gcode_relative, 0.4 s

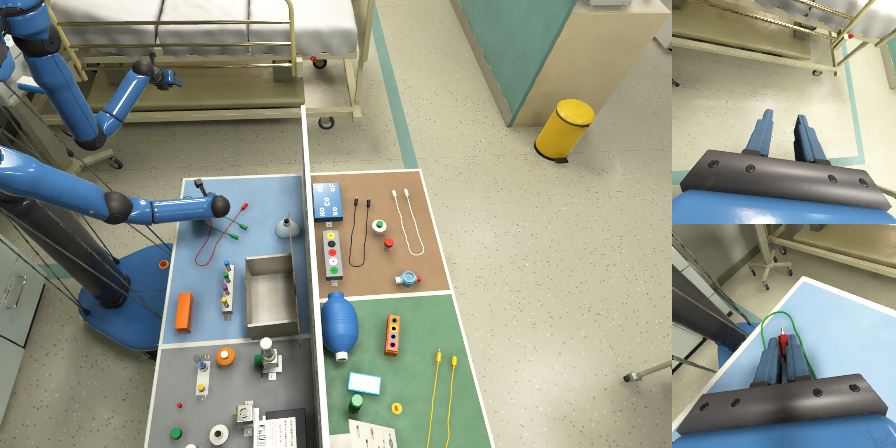R 399 74 35, -56 53 -64, 69 73 0, 13. L 265 611 170, 20 63 -75, 98 -12 17, 32. Base. Camera 834 -891 1338, 6 55 -83, 100 -4 4

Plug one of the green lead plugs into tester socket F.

T1 G91 G1 X-1.3 Y-0.1 Z-15.7 A-0.2 B0.0 C0.8 S0.0
